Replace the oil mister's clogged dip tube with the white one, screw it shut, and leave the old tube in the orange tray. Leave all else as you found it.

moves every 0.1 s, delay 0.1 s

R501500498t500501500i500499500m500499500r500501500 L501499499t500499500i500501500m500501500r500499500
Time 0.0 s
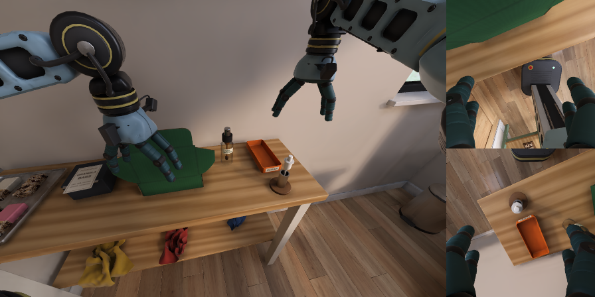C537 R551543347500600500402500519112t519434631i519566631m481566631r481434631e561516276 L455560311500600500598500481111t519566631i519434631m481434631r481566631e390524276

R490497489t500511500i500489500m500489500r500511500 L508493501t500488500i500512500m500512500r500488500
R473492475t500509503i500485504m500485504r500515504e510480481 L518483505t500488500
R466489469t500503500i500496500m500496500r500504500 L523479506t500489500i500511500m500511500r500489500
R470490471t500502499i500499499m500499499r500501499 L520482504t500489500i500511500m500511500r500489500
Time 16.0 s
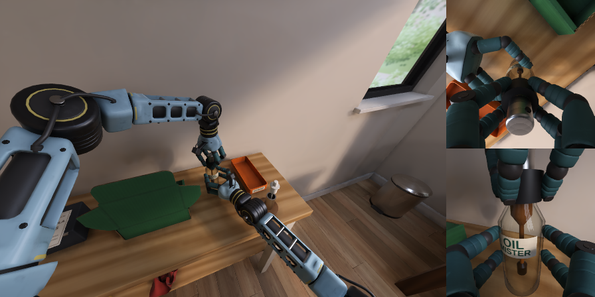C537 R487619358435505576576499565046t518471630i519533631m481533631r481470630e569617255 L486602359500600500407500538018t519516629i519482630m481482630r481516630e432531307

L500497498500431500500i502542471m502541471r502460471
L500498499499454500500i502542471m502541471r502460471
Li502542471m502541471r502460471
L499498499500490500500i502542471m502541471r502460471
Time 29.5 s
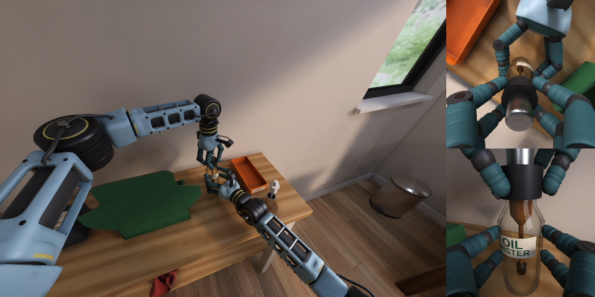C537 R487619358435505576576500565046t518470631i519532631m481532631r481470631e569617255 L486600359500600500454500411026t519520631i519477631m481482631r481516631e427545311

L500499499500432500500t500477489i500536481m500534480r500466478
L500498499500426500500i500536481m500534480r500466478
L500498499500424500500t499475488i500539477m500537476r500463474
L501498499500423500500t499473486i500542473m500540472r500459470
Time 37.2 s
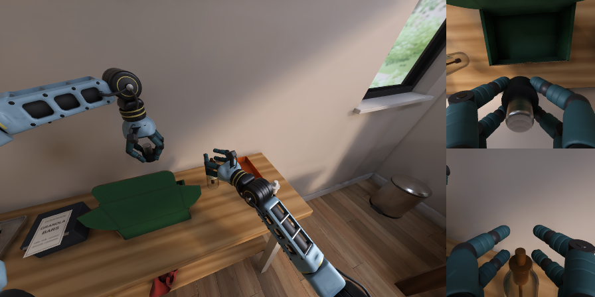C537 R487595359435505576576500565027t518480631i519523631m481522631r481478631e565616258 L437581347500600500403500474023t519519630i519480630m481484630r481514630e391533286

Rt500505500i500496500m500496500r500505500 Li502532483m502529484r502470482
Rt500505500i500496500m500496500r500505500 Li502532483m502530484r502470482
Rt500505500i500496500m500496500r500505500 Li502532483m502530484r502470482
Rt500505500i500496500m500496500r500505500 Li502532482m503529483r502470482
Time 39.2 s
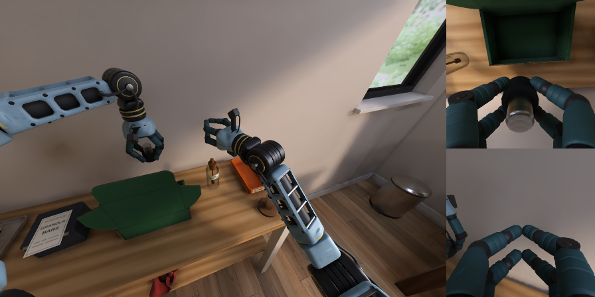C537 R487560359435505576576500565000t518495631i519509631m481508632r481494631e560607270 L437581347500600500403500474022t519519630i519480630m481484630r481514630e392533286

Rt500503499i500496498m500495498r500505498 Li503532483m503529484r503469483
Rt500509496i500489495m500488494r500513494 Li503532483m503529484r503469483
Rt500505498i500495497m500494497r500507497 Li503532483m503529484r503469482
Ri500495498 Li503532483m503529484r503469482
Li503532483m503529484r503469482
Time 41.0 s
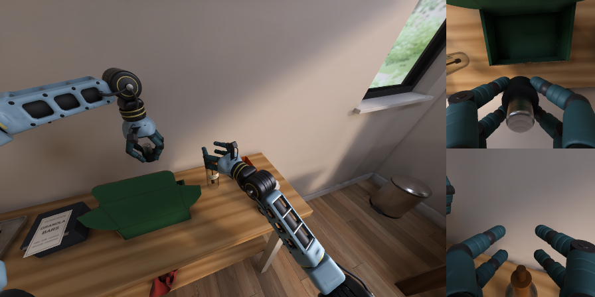C537 R487588359435505576576500565036t518474631i519526631m481526631r481475631e564615260 L437581347500600500403500474022t519519630i519480630m481484630r481515630e391533286

R501517498 Li503532483m503529484r503469482
R501510498 Li503532483m503529484r503469482
Li503532483m503529484r503469482
Li503532483m503529484r503469482
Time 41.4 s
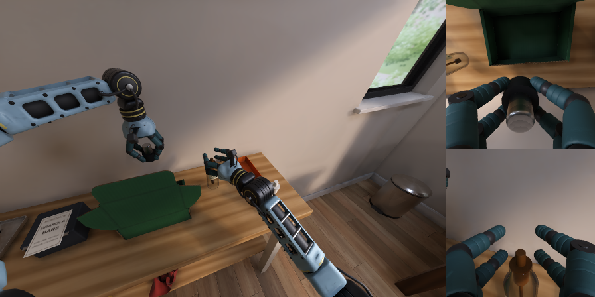C537 R487595359435505576576500565036t518474631i519526631m481526631r481475631e565616258 L437581347500600500403500474022t519519630i519480630m481484630r481515630e391533286

Li503532483m503529484r503469482
Li503532483m503529484r503469482
Li503532483m503529484r503469482
Li503532483m503529484r503469482
Rt500505500i500496500m500495500r500506500 Li503532483m503529484r503469482
Li503532483m503529484r503469482
R500499499501500500500t500505500i500496500m500495500r500506500 Li503532483m503529484r503469482
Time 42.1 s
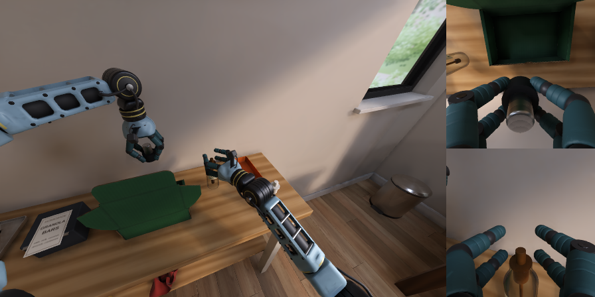C537 R487595359435506576576500565034t518475631i519525631m481525631r481475631e565616258 L437581347500600500403500474022t519519630i519480630m481484630r481515630e392533286

Rt500505500i500496500m500495500r500506500 Li503532483m503529484r503469482
Rt500505500i500496500m500495500r500506500 Li503532483m503529484r503469482
R501499499t500505500i500496500m500495500r500506500 Li503532483m503529484r503469482
Rt500505500i500496500m500495500r500506500 Li503532483m503529484r503469482
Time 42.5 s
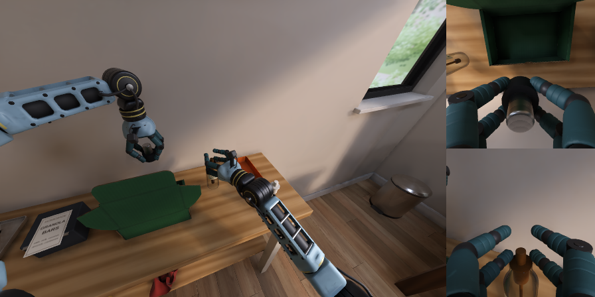C537 R487595359435505576576500565022t518482631i519520631m481519631r481483631e565616258 L437581347500600500403500474022t519519630i519480630m481484630r481515630e392533286

Rt500505500i500496500m500495500r500506500 Li503532483m503529484r503469482
Rt500505500i500496500m500495500r500506500 Li503532483m503529484r503469482
Rt500505500i500496500m500495500r500501499 Li503532483m503529484r503469482
Rt500505500i500496500m500500499 Li503532483m503529484r503469482
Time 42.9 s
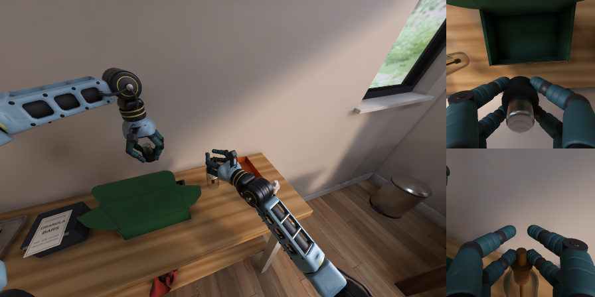C537 R487595359435505576576500565012t518488631i519516631m481514631r481488632e566616258 L437581347500600500403500474022t519519630i519480630m481484630r481515630e392533286

Rt500505500i500496500m500500499 Li503532483m503529484r503469482
Rt500505500i500496500 Li503532483m503529484r503469482
Ri500496500r500501500 Li503532483m504529484r503469482
R501497498i500496500 Li503532483m504529484r503469482
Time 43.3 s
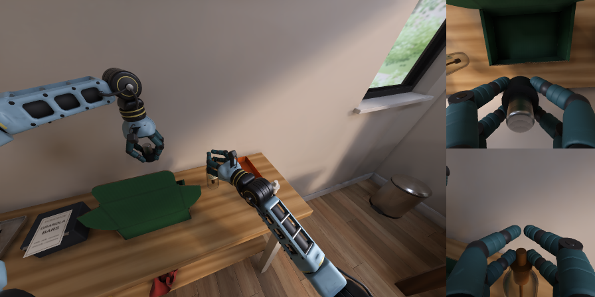C537 R487595359435505576576500565001t518494631i519511631m481514631r481487631e566616258 L437581347500600500403500474022t519519630i519480630m481484630r481515630e392533286

R501492498i500496500 Li503532483m504529484r503469482
R501481499i500495500e494499504 Li503532483m504529484r503469482
R501466499t500502499i500498499m500498499r500503499 Li504532483m504529484r504469482
R501451499t500504498i500495497m500495498r500506497 Li504532483m504529484r504469482
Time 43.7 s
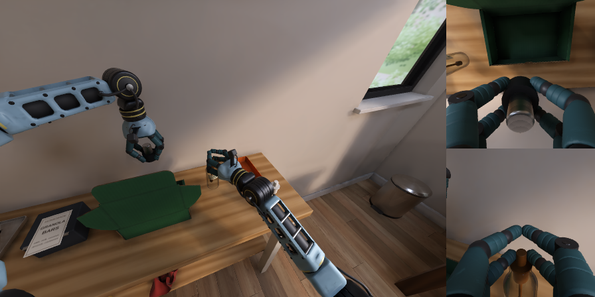C537 R487593359435505576576500565000t518495631i519508632m481514631r481487632e565616258 L437581347500600500403500474022t519519630i519480630m481484630r481515630e391533286

R501438498 Li504532483m504529484r504469482
R501431498i500495498m500495499r500506498 Li504532483m504529484r504469482
R501428498r500505499 Li504532483m504529484r504469482
R501435498 Li504532483m504529484r504469482
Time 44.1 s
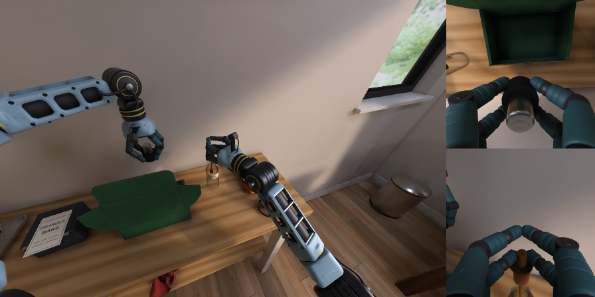C537 R487576359435505576576500565000t518496631i519508631m481514631r481489630e562612264 L437580347500600500403500474022t519519630i519480630m481484630r481515630e392533286

R501448498 Li504532483m504529484r504469482
R501464498 Li504532483m504529484r504469482
R501480498 Li504532483m504529484r504469482
Li504532483m504529484r504469482
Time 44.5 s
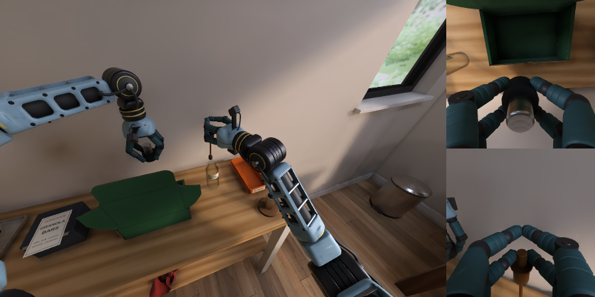C537 R487559359435505576576500565000t518496631i519508631m481514631r481489631e560605272 L437580347500600500403500474022t519519630i519480630m481484630r481515630e392533286

Li504532483m504529484r504469482
Rt500503499i500496498 Li504532483m504529484r504469482
Li504532483m504529484r504469482
Li504532483m504529484r504469482
R510501505497502498500e500497503 Li504532483m504529484r504469482
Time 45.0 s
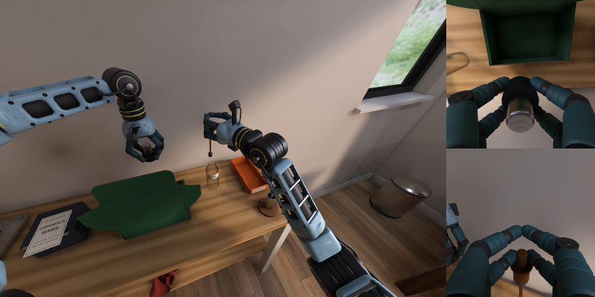C537 R487557359435505576576500565000t518496631i519508631m481514631r481489631e560604273 L437580347500600500403500474022t519519630i519480630m481484630r481515630e392533285

R525505517492505493500e505488510 Li504532483m504529484r504469482
R540512531485508488500t500502499 Li504532483m504529484r504469482
R551521540479511485500 Li504532483m504529484r504469482
R557529545474513482500i500496498 Li504532483m504529484r504469482
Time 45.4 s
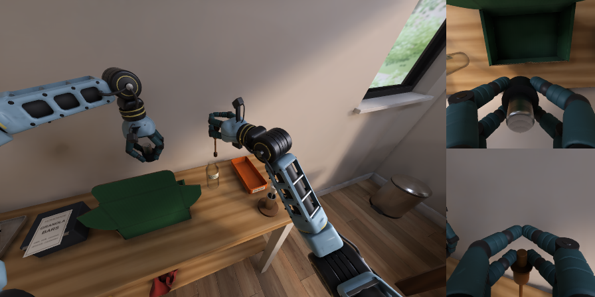C537 R493558364439514578578500562000t518496631i519508631m481514631r481489631e561602275 L437580347500600500403500474022t519519630i519480630m481484630r481515630e392533286

R560535545471514481500 Li504532483m504529484r504469482
R558542540470514481500e505459522 Li504532483m504529484r504469482
R555550532469514482500e504461519 Li504532483m504529484r504469482
R545558520469514484500e503467514 Li504532483m504529484r504469482
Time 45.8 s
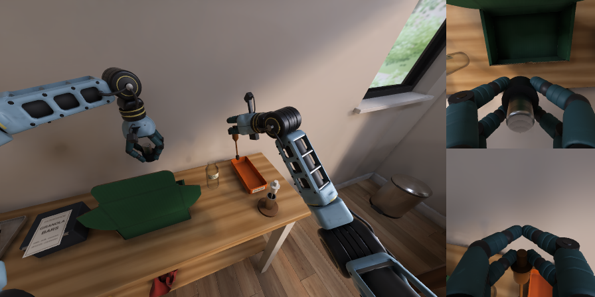C537 R510570378455546576586500551000t518496631i519508631m481514631r481489631e565590282 L437580347500600500403500474022t519519630i519480630m481484630r481515630e391533285

R533565509471514486500e500475510 Li504532483m504529484r504469482
R521558501476512489500e497482507 Li504532483m504529484r504469482
R511543498484508493500e497488505 Lt498482493i504532483m504529484r504469482
R505525498491505496500i500497499e498491503 Li504532482m504529484r504469481
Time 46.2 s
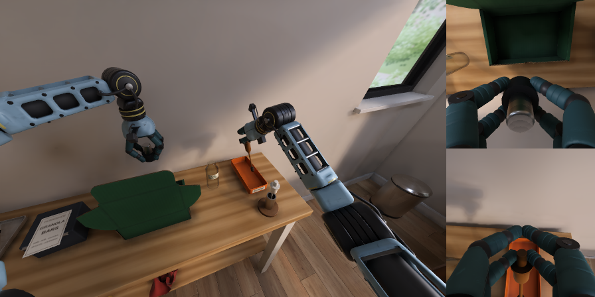C537 R522589383474574562592501538000t518496631i519508631m481514631r481489631e566582285 L437580347500600500403500474022t519519630i519480630m481484630r481515630e391533285

R503512498496502498500 Li504532483m504529484r504469482
Li504532483m504529484r504469482
Li504532483m504529484r504469482
Li504532483m504529484r504469482
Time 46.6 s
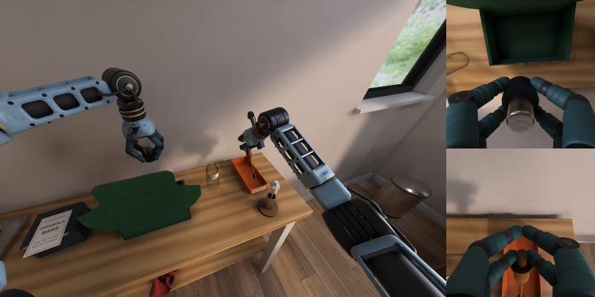C537 R523596382479579557594500535000t518496631i519509631m481514631r481489631e566580286 L437581347500600500403500474023t519519630i519480630m481484630r481515630e391533285

Li504532482m504529484r504469481
Li504532482m504529484r504469481
R502504496 Li504532482m504529484r504469481
R504512491 Li504532483m504529484r504469482
R506522489500500499500 Li504532483m504529484r504469482
R504529492 Li504532483m504529484r504469482
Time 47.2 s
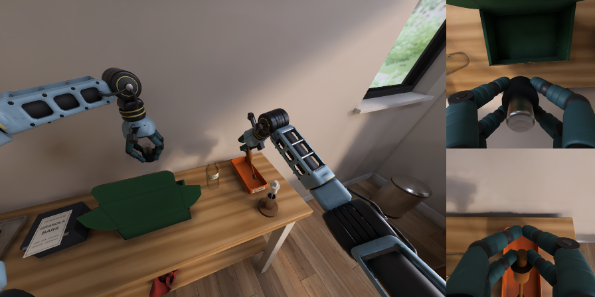C537 R524597382479580557594500535000t518496631i519509631m481514631r481489631e567581286 L437581347500600500403500474023t519519630i519480630m481484630r481515630e391533285

R501531499 Li504532482m504529484r504469481
R496530507 Li504532482m504529484r504469481
R494530513 Li504532482m504529484r504469481
R493529515 Li504532483m504529484r504469482
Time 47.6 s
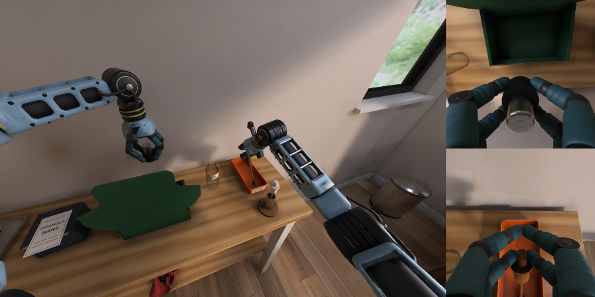C537 R524607381480580557594499535000t518496631i519509631m481514631r481489631e568585284 L437581347500600500403500474023t519519630i519480630m481484630r481515630e391533285

R494530515500500500500 Li504532483m504529484r504469482
R495531513 Li504532482m504529484r504469481
R497532511 Li504532482m504529484r504469481
R497533508 Li504532482m504529484r504469481
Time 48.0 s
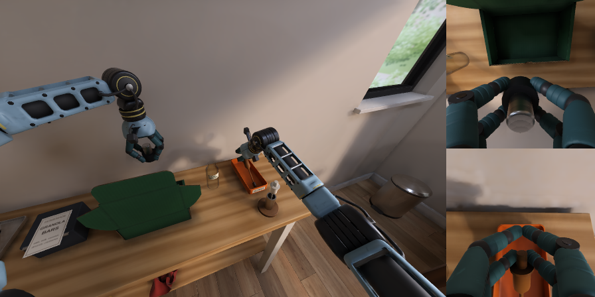C537 R522616386479580556594500535000t518496631i519509631m481511630r481491630e563584285 L437581347500600500403500474023t519519630i519480630m481484630r481515630e391533285

R498529505 Li504532482m504529484r504469481
R499521503 Li504532482m504529484r504469481
R500513501 Li504532482m504529484r504469481
Li504532482m504529484r504469481
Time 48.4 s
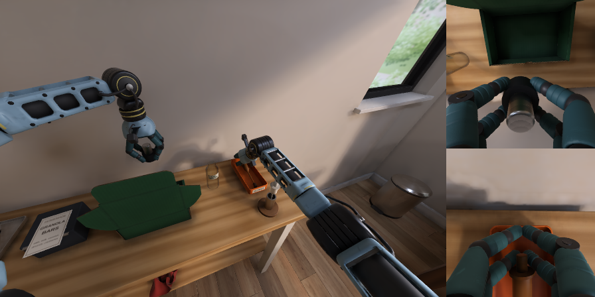C537 R521626389479580556594500535000t518496631i519509631m481510630r481493630e558584285 L437581347500600500403500474023t519519630i519480630m481484630r481515630e391533285

Li504532482m504529484r504469481
Li504532482m504529484r504469481
Li504532482m504529484r504469481
Li504532482m504529484r504469481
Li504532482m504529484r504469481
Rt500500499i500498499m500500499r500499500 Li504532482m504529484r504469481
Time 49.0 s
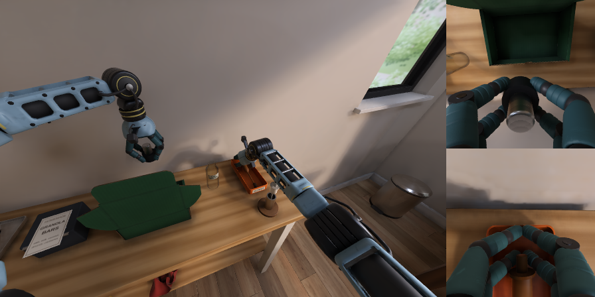C537 R521627389479580556594500535000t518496631i519509631m481510630r481493630e558584285 L437581347500600500403500474023t519519630i519480630m481484630r481515630e391533285

Rt500493500i500504499m500504500r500494500 Li504532482m504529484r504469481
Rt500486500i500511500m500509501r500489501 Li504532482m504529484r504469481
Rt500485501i500512501m500510502r500488502 Li504532482m504529484r504469481
R501492498m500507501r500492501 Li504532482m504529484r504469481
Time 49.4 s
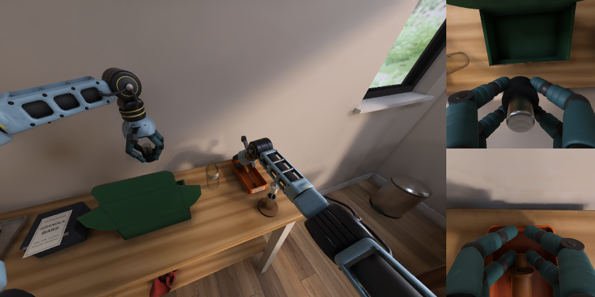C537 R521627389479580556594500535012t518486631i519515630m481515630r481486630e558584285 L437581347500600500403500474023t519519630i519480630m481484630r481515630e391533285

R501481498 Li504532482m504529484r504469481
R503464495502496501500t500499500 Li504532482m504529484r504469481
R506448489506488503500 Li504532482m504529484r504469481
R513438477510479506500t500501500i500499500 Li504532482m504529484r504469481
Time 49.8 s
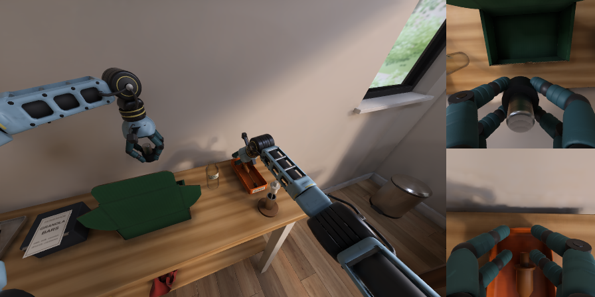C537 R521621389478579557593500536025t518479631i519521631m481520631r481480631e559583285 L437581347500600500403500474023t519519630i519480630m481484630r481515630e392533285

R523437462513471508500e558521479 L502499498i504532482m504529484r504469481
R531441448515465511500e563526470 Li504532482m504529484r504469481
R537446439516461513500e560525465 Li504532482m504529484r504469481
R539451434515459515500e553520464 Li504532482m504529484r504469481
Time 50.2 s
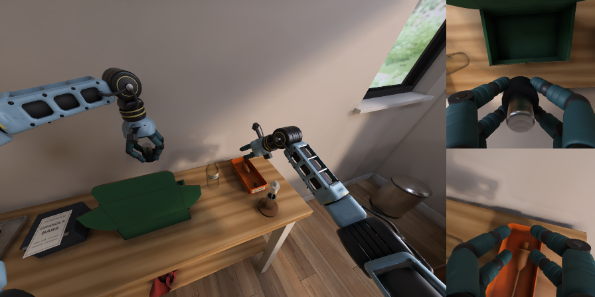C537 R526602378455569557579501562024t518480631i519520631m481520631r481480631e575589280 L437581347500600500403500474023t519519630i519480630m481484630r481515630e391533285

R540456430514458517500e543517465 Li504532482m504529484r504469481
R538463426512457519500 Li504532482m504529484r504469481
R537471423510458520500 Li504532482m504529484r504469481
R534481422508460520500 Li504532482m504529484r504469481
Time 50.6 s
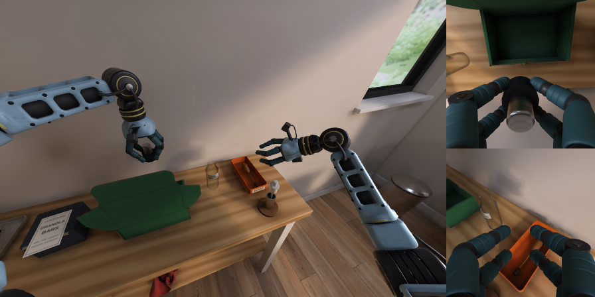C537 R537589357423551539546501589023t518480631i519520631m481520631r481480631e590595269 L437580347500600500403500474023t519519630i519480630m481484630r481515630e391533285

R532490423506463519500 Li504532482m504529484r504469481
R525498436504470516500 Li504532482m504529484r504469481
R517505458502479512500 Li504532482m504529484r504469481
R508507478500487507500 Li504532482m504529484r504469481
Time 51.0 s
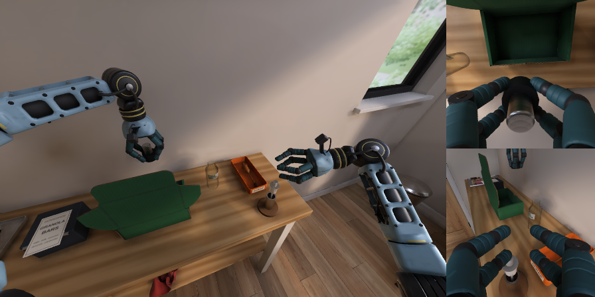C537 R545586334406534511511500599023t518480631i519520631m481520631r481480631e596599260 L437580347500600500403500474023t519519630i519480630m481484630r481515630e391533286

R503506491 Li504532482m504529484r504469481
Li504532482m504529484r504469481
Li504532482m504529484r504469481
Lt498481492i504532482m504529484r504469481
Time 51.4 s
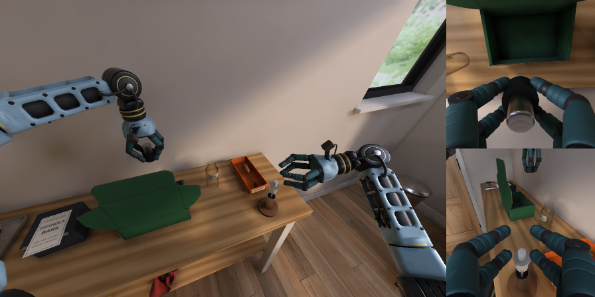C537 R547587331405530503503500600023t518480631i519520631m481520631r481480631e596601258 L437581347500600500403500474023t519519630i519480630m481484630r481515630e391533285

Li504532482m504529484r504469481
Li504532482m504529484r504469481
R497503500t500498500i500502500m500502500r500498500 Li504532482m504529484r504469481
R491510501501500501500 Li504532482m504529484r504469481
R486516501 Li504532482m504529484r504469481
R485519501 Li504532482m504529484r504469481
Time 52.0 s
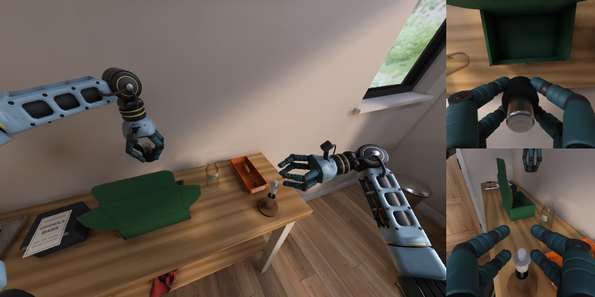C537 R546588331404530503503500600026t518479631i519521631m481521631r481479631e596601258 L437580347500600500403500474023t518519630i519480630m481484630r481515630e391533286

R487517500 Li504532482m504529484r504469481
R491513499 Li504532482m504529484r504469481
R495508499 Li504532482m504529484r504469481
Li504532482m504529484r504469481
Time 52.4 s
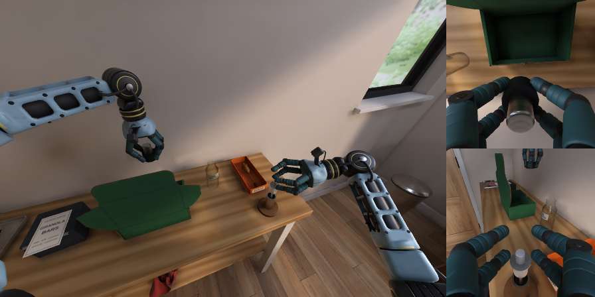C537 R542594331404529503503500600027t518478631i519521631m481522631r481478631e594603257 L437580347500600500403500474023t518519630i519480630m481484630r481515630e391533286

Li504532482m504529484r504469481
Li504532482m504529484r504469481
Li504532482m504529484r504469481
Li504532482m504529484r504469481
Li504532482m504529484r504469481
Rt500506500i500495500m500495500r500505500 Li504532482m504529484r504469481
R500499498 Li504532482m504529484r504469481
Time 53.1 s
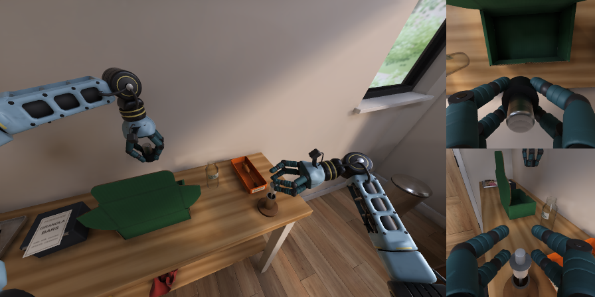C537 R541595332404529503503500600027t518478631i519521631m481522631r481478631e593604257 L437580347500600500403500474023t518519630i519480630m481484630r481515630e391533286

R500499498500500499500t500506500i500495500m500495500r500505500 Li504532482m504529484r504469481
Rt500506500i500494500m500495500r500505500 Li504532482m504529484r504469481
Rt500506500i500495500m500495500r500505500 Li504532482m504529484r504469481
Rt500506500i500495500m500495500r500505500 Li504532482m504529484r504469481
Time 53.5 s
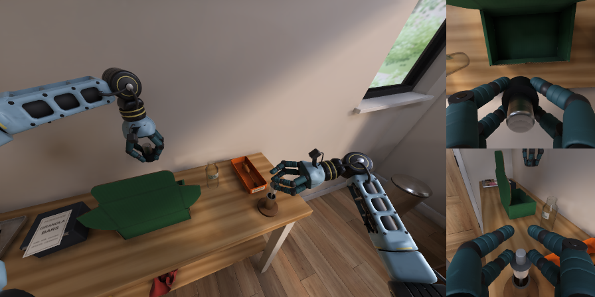C537 R541595331404529503503500600014t518485631i519516631m481516631r481484631e593604257 L437580347500600500403500474023t518519630i519480630m481484630r481515630e391533286

Rt500506500i500494500m500495500r500505500 Li504532482m504529484r504469481
Rt500506500i500495500m500500499r500501500 Li504532482m504529484r504469481
Ri500494500m500500499 Li504532482m504529484r504469481
Rt500501499i500498499m500497499r500503499 Li504532482m504529484r504469481
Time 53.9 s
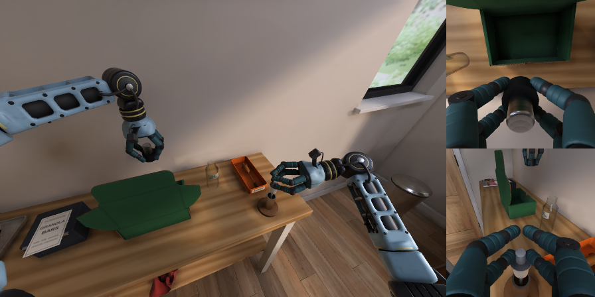C537 R541595331405530503503500600000t518493632i519509631m481514632r481486632e594604257 L437580347500600500403500474023t518519630i519480630m481484630r481515630e391533286

R500496498t500504498i500494497m500491498r500509497 Li504532482m504529484r504469481
R500489498t500508496i500488494m500485495r500516494 Li504532482m504529484r504469481
R500476498t500508496 Li504532482m504529484r504469481
R500461499t500502499i500497499m500494498r500507498 Li504532482m504529484r504469481
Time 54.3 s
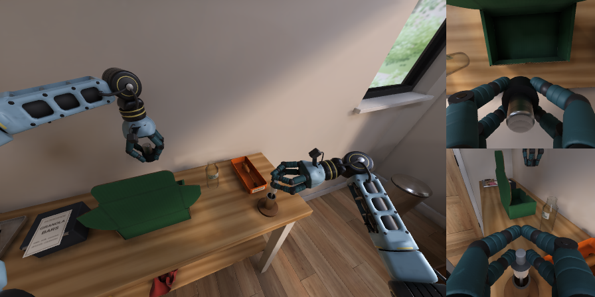C537 R541594331405530503503500600000t518495631i519507631m481513631r481488632e594603257 L437580347500600500403500474023t518519630i519480630m481484630r481515630e391533286

R500448499e500484518 Li504532482m504529484r504469481
R500439499i500497498 Li504532482m504529484r504469481
R500440498t500502499i500497498r500507497 Li504532482m504529484r504469481
R500448498 Li504532482m504529484r504469481
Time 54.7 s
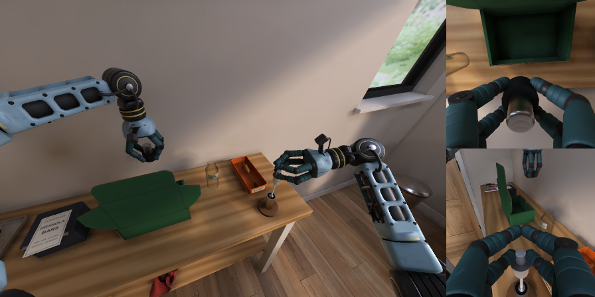C537 R541580331405530503503500600000t518495631i519508631m481513631r481487632e594599262 L437580347500600500403500474023t518519630i519480630m481484630r481515630e391533286

R500463498 Li504532482m504529484r504469481
R500478498 Li504532482m504529484r504469481
R501489499500500501500 Li504532482m504529484r504469481
R501496499 Li504532482m504529484r504469481
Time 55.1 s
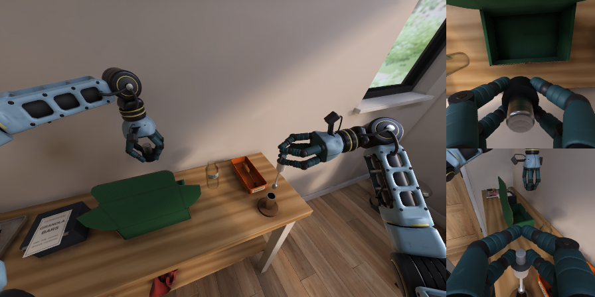C537 R541567331405530503503500600000t518495631i519508630m481513631r481487632e595594266 L437580347500600500403500474023t518519630i519480630m481484630r481515630e391533286

Li504532482m504529484r504469481
Li504532482m504529484r504469481
Li504532482m504529484r504469481
R499487499500503500500 Li504532482m504529484r504469481
R498466499500509500500 Lt499481492i504532482m504529484r503469481
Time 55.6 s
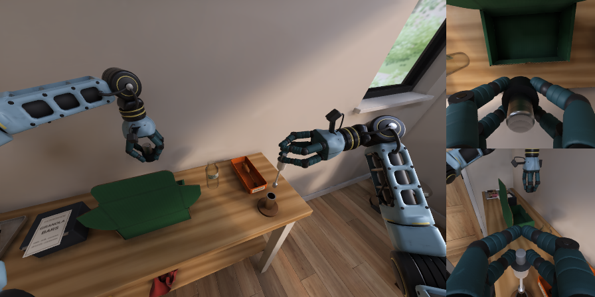C537 R541566331404529503503500600000t518495631i519508630m481513631r481487632e595593267 L437580347500600500403500474023t518519630i519480630m481484630r481515630e391533285

R490453503500515500500 Li504532482m504529484r503469481
R475454511500520500500 Li503532482m504529484r503469481
R458469520500524500500 Li503532482m504529484r503469481
R442487528501527501500 Li503532482m504529484r503469481
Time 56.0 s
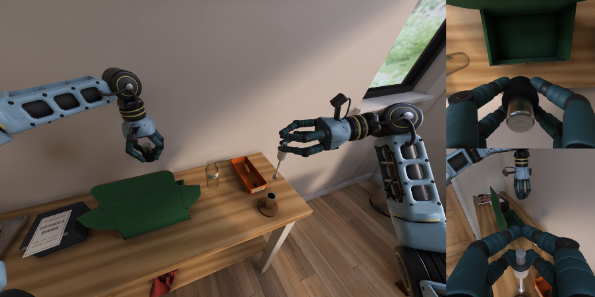C537 R538555333406530514515500599000t518495631i519508630m481513631r481487632e596590268 L437580347500600500403500474023t519519630i519480630m481484630r481515630e391533286

R432500532501529501500e478507511 Li503532482m504529484r503469481
R426507533501529501500e472508514 Li503532482m504529484r503469481
R423509533501529501500e466505518 Li503532482m504529484r503469481
R422509532502529501500e459501522 Li503532482m504529484r503469481
